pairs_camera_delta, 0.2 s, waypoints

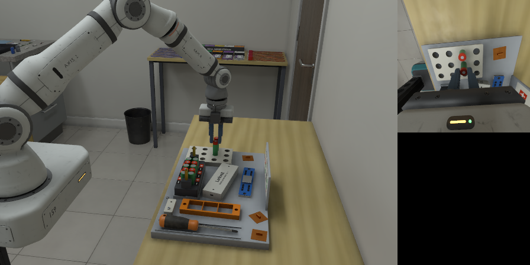R 59 23 1229, -1 91 42, 99 7 -13, 17. Base. Camera 1440, 0 -91 -42

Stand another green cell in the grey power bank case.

position x=-7 y=-24 z=-21 rotation rx=+0.0 ry=+0.0 rz=-0.1 grip=-4
